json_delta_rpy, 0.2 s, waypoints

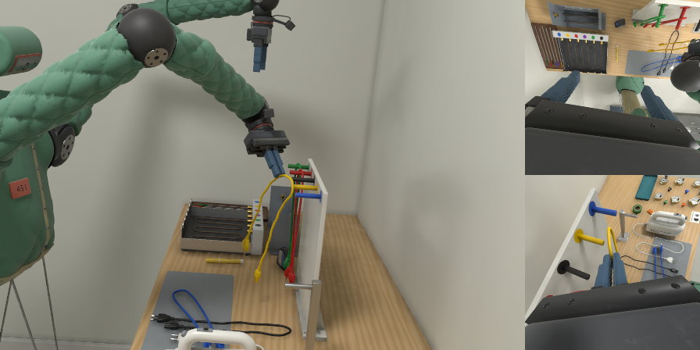R 770 154 397, 46 -57 -68, -78 -63 0, 5. L 654 489 641, 0 0 -100, 0 -100 0, 110. Camera 895 -1323 760, -11 96 -25, 99 13 8

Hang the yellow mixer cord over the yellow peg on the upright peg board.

{"right": {"position": {"x": 39.0, "y": 10.1, "z": -5.0}, "rotation": {"roll": 0.2, "pitch": -0.1, "yaw": 0.8}, "grip": 0.00}, "left": {"position": {"x": 0.4, "y": 0.0, "z": -0.2}}}
